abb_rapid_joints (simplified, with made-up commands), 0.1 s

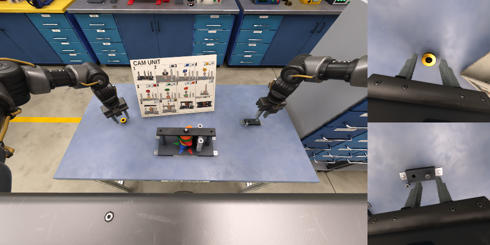R joints 94 42 -126 84 -57 6 -52, 549 -403 920, 0 0 -100, 9 -100 0, 31. L joints 84 36 -115 80 -61 0 -10, 555 337 882, 0 0 -100, 57 -82 0, 50. Torso joints 840. Base. Head 0 57. Camera 120 0 1522, 54 0 -84, 0 -100 0
T_ROB_R: MoveAbsJ [94.1,41.9,-126.3,83.6,-56.9,6.4,-52.4], v10, fine, tool0;
T_ROB_R: g_MoveTo 31.4;
T_ROB_L: MoveAbsJ [84.2,36.1,-114.9,80.5,-61.2,-0.3,-10.0], v10, fine, tool0;
T_ROB_L: g_MoveTo 49.7;
Set_torso [839.5];
Set_base [0.0,0.0,0.0];
Set_head [0.1,57.3];

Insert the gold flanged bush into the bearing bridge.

T_ROB_R: MoveAbsJ [94.2,41.9,-126.3,83.7,-56.9,6.4,-52.3], v10, fine, tool0;
T_ROB_L: MoveAbsJ [83.3,35.7,-115.1,79.5,-60.4,-0.5,-10.1], v60, fine, tool0;
Set_head [0.2,57.3];
